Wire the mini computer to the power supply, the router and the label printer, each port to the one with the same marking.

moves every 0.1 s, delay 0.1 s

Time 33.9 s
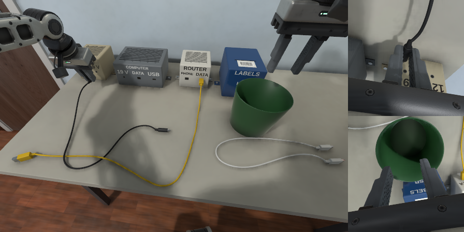C548 R559548327500600502401499512041e613503279 L424586374505594534401501512011e405524285 E491547

R502498497
L501500500500500500500
hold
hold
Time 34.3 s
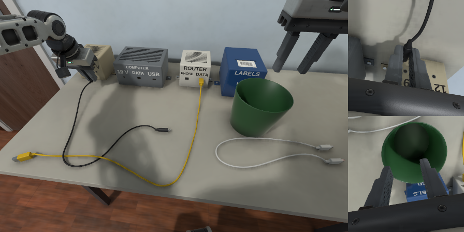C548 R561547325500600500401499512041e614503278 L424587375504594534401500512011e407525287 E491547

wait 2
R500501501
hold
R500500501
hold
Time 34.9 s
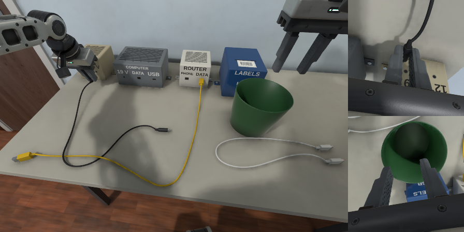C548 R561547326500600500401500512041e614503278 L424587375505594534401500512011e407525287 E491547

hold
L498500504501500500500
L496499508
L496499510501500500500
L496499512
